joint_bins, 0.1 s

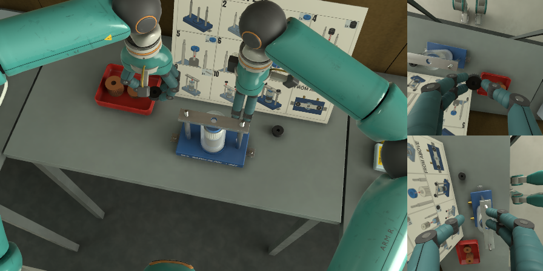R joints 125 54 -71 88 107 -102 -107, 516 -103 204, 0 0 -100, -99 16 0, 37, tips 0 -28 146, 12 27 146, -12 27 147. L joints 152 52 -110 87 -50 84 149, 504 87 226, 0 1 -100, -7 100 1, 22, tips 0 19 145, 12 -20 146, -12 -19 146. Torso joints 407. Base. Camera 116 -65 905, 40 5 -91, 13 -99 0

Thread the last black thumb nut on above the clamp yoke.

121 134 127 130 124 132 124 76 128 128 128 128 128 128 128 128 128 128 120 130 123 130 128 131 15 128 128 128 128 128 128 128 128 128 128 128 128 128
